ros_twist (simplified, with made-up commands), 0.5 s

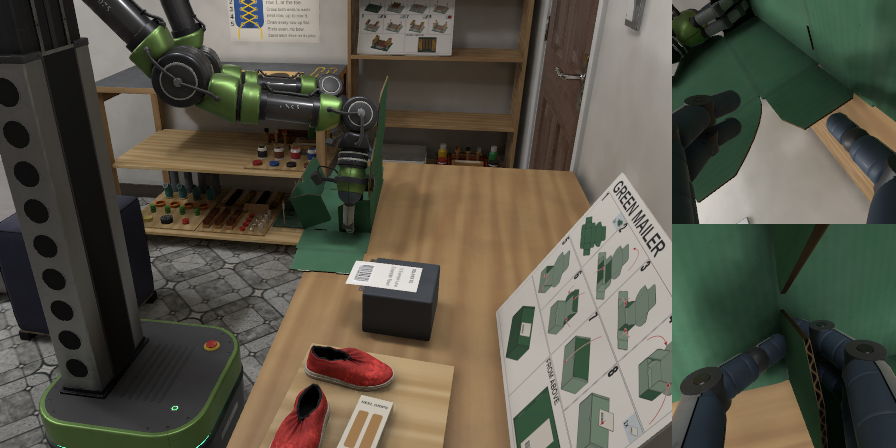R 619 -107 818, -5 21 -98, -1 98 21, 0, tips 0 -5 143, 12 9 148, -12 10 147. L 613 204 877, 45 -85 -28, 41 47 -78, 66, tips 0 42 146, 12 -41 147, -12 -41 147. Base. Camera 795 -1217 1378, -17 88 -44, 98 18 -1

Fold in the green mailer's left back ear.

right_twist: {linear: {x: 0.000, y: 0.000, z: 0.000}, angular: {x: 0.00, y: 0.00, z: 0.00}}
right_gripper: {position: 0.000}
right_thumb: {thumb_x: 0.000, thumb_y: 0.000, thumb_z: 0.000}
right_index: {index_x: 0.000, index_y: 0.000, index_z: 0.000}
right_middle: {middle_x: 0.000, middle_y: 0.000, middle_z: 0.000}
left_twist: {linear: {x: 0.012, y: -0.001, z: -0.003}, angular: {x: 0.00, y: 0.00, z: 0.00}}
left_gripper: {position: 0.066}
left_thumb: {thumb_x: 0.000, thumb_y: 0.000, thumb_z: 0.000}
left_index: {index_x: 0.000, index_y: 0.000, index_z: 0.000}
left_middle: {middle_x: 0.000, middle_y: 0.000, middle_z: 0.000}
cmd_vel: {linear: {x: 0.000, y: 0.000}, angular: {z: 0.000}}
